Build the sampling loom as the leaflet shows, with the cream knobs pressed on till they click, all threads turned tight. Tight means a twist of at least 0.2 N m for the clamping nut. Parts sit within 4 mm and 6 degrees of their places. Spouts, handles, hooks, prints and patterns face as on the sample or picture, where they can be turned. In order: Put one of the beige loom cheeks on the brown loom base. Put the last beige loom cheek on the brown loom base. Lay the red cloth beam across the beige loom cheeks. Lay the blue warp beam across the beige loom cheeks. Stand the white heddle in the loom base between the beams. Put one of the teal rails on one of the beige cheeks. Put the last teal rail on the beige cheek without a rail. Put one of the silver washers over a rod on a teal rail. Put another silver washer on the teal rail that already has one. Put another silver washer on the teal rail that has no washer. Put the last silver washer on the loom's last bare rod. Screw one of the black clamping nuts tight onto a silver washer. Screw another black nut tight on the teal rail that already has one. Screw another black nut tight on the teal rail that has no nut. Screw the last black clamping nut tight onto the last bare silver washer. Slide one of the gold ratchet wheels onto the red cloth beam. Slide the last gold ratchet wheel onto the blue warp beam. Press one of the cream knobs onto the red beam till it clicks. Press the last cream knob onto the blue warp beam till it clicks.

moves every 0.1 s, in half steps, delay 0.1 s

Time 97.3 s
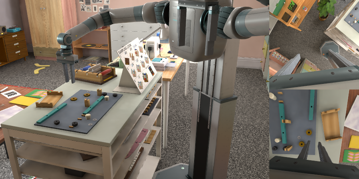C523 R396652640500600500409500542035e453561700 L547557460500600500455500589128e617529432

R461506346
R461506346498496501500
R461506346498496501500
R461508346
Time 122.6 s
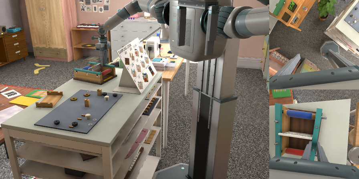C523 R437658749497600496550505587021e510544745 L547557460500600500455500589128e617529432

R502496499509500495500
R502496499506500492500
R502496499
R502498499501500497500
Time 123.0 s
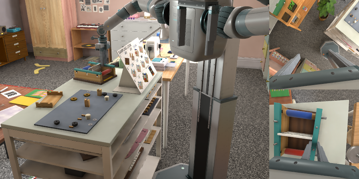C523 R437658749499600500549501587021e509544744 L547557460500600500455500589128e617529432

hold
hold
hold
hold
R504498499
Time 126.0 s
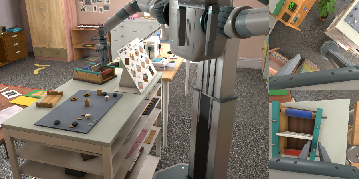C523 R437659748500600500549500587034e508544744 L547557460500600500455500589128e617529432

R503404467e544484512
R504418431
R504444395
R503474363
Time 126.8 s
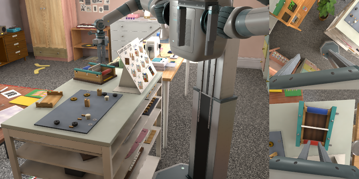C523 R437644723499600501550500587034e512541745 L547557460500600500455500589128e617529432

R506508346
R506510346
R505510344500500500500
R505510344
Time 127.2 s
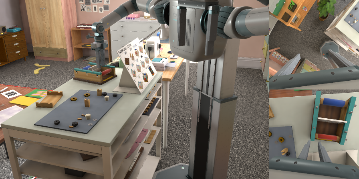C523 R438646700500600500550500586034e503543742 L547557460500600500455500589128e617529432

R506510346
R506510346
R506510346498502501500
R506510346e398546432
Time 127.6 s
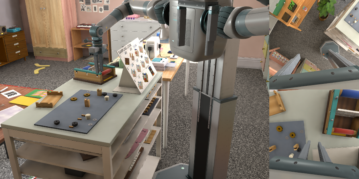C523 R438648676500600501550500586034e490549736 L547557460500600500455500589128e617529432

R504510346e394542420
R506510346e393540412
R504508346500500500500e394544403
R506510346e399548397
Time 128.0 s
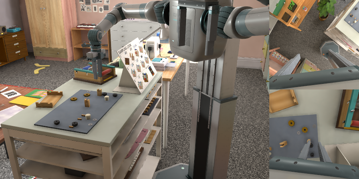C523 R438650653499600500551500586034e475556726 L547557460500600500455500589128e617529432

R506510346e401548386
R506510347e407548380
R506510346e412542374
R504510346500502500500e418540368
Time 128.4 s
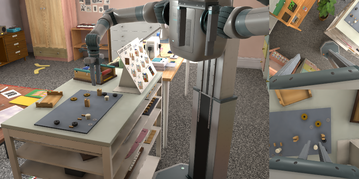C523 R439652629500600501551500586034e460563709 L547557460500600500455500589128e618529432

R504510346e426540359
R504508346e434536358
R506508346e443536353
R506510347e451532354
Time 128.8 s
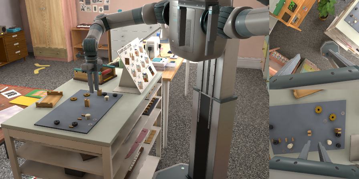C523 R439653606500600501552499585034e448569689 L547557460500600500455500589128e618529432

R506510346498500501500e459528351
R504510346
R504512346
R505520350
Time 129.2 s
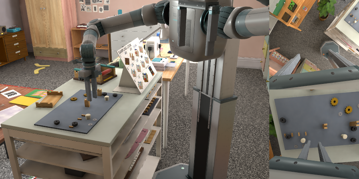C523 R440655582500600501552499585034e441574666 L547557460500600500455500589128e618529432

R505532356498502501500
R505552380
R504566408
R502566444
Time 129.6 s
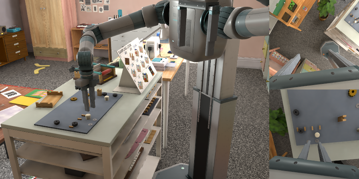C523 R440659560501600501553499585034e439579644 L547558459500600500455500589128e618529432

R502556474
R502538493
R500524500
R501514502
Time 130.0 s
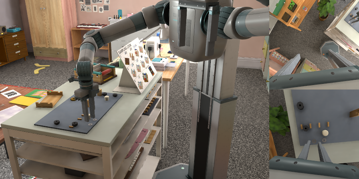C523 R441669553500600500553499585034e441584636 L547558460500600500455500589128e618529432

R501506502
hold
hold
hold
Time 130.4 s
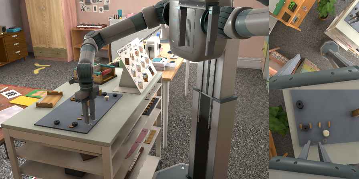C523 R441671553500600500553500585034e442585636 L547558460500600500455500589128e618529432

hold
hold
R499498504
R500498506
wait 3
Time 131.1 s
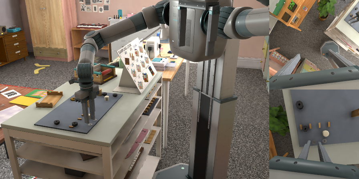C523 R440671553500600500553500585034e442585637 L547558460500600500455500589128e618529432

hold
R501510502e501500491
R503522501
R503528501
R503528503
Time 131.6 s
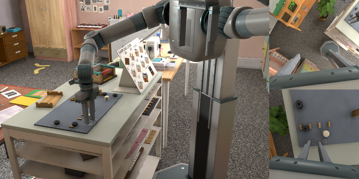C523 R440672553500600500553500585034e442585636 L547557460500600500455500589128e618529432

R501522504
R501518504
hold
hold
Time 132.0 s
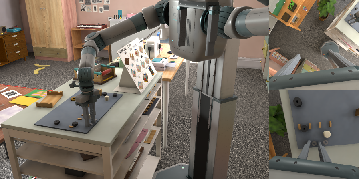C523 R441676553500600500553500585034e442587636 L547558460500600500455500589128e618529432

R503504501500500500466
hold
hold
hold
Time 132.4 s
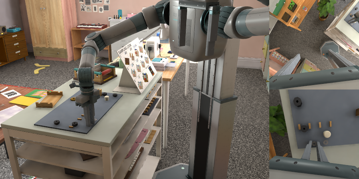C523 R441676553500600500553500585021e443588636 L547558460500600500455500589128e618529432

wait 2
R503480503
R503456508
R498422526
R493402553
R489406591
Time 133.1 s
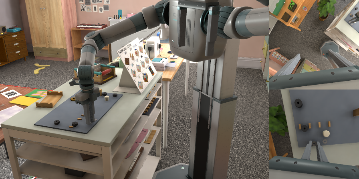C523 R441672553500600500553500585021e442585637 L547558459500600500455499589128e618529432

R487424621500498500500
R484446643e498454634
R484464654
R485474658
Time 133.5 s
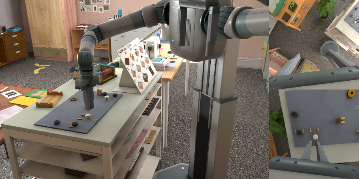C523 R439659569499600500552501585021e440578653 L547557460500600500455499589128e618529432

R485478658
R483478658
R483480658
R481480659e552460637
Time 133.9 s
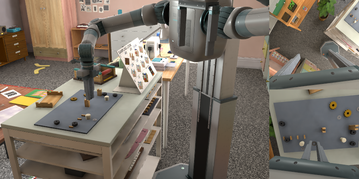C523 R436655592499600500552501585020e443573676 L547557460500600500455499589128e618529432

R483480658500498500500
R483480658
R483480658
R483480658
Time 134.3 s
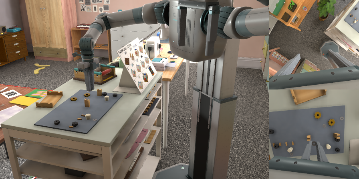C523 R433652616499600499551501586020e452567698 L547557460500600500455500589128e618529432

R483480658
R483480658
R483480658502498499500
R483480658
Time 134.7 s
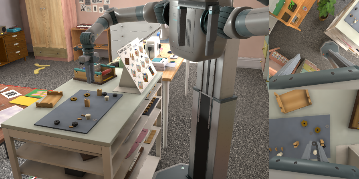C523 R430650640500600499551501586020e465561715 L547557460500600500455500589128e618529432

R483480658
R483478658
R482478656
R482478656
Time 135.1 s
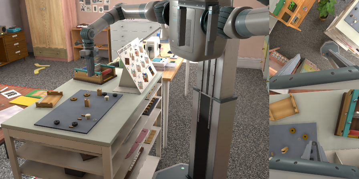C523 R427647664500600500550500586020e478555728 L547557460500600500455500589128e617529432

R484480656501498502500
R484484656
R484490656
R484508643
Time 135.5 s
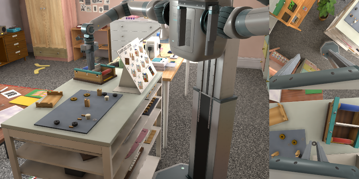C523 R424644687500600500550500587020e489550736 L547557460500600500455500589128e617529432

R488526623
R491538584
R496540548
R500534519
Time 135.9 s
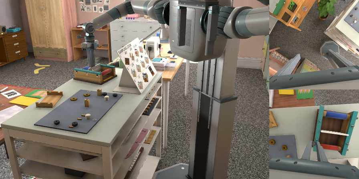C523 R421647707500600499550501587021e494547738 L547557460500600500455500589128e617529432

R502524506
hold
hold
hold
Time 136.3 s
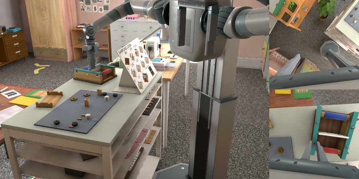C523 R421652710500600500549500587021e493548738 L547557460500600500455500589128e617529432

hold
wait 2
R503498497
hold
hold
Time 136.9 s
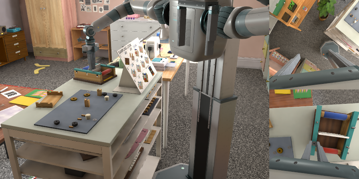C523 R421652710500600500550500587020e493548738 L547557460500600500455500589128e617529432

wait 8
R503502501
R503508501
R503512501
R502512499
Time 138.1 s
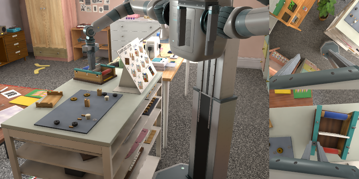C523 R421653709500600500550500587021e493548738 L547557460500600500455500589128e617529432

R502512499
R502512499
R502512499
R502510499
